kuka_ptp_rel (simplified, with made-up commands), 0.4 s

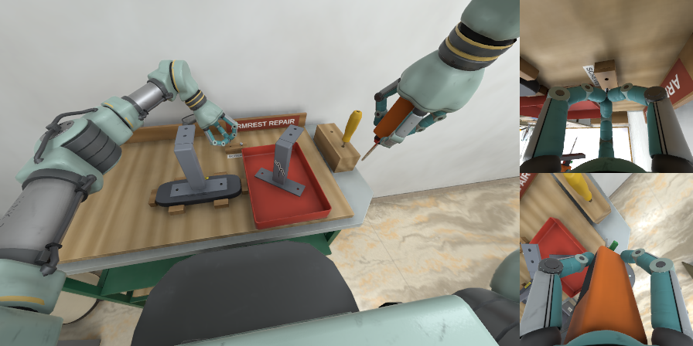R joints 131 64 -90 127 -119 132 -6, 372 -321 1099, 28 -8 -96, -90 -36 -23, 41, tips 0 -28 145, 28 16 146, -23 12 146. L joints 87 14 -77 52 -106 101 26, 624 19 919, -9 -48 -87, 93 27 -24, 5, tips 0 11 133, 8 -5 132, -10 -6 133. Torso joints 283. Base. Head -8 48. Camera 104 -13 1316, 66 -10 -75, -15 -99 0

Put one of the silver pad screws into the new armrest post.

R: GRIP(26.4)
L: PTP_REL {A1 2.11, A2 -1.50, A3 -4.55, A4 -2.51, A5 2.34, A6 8.15, A7 -18.66}
L: GRIP(2.8)
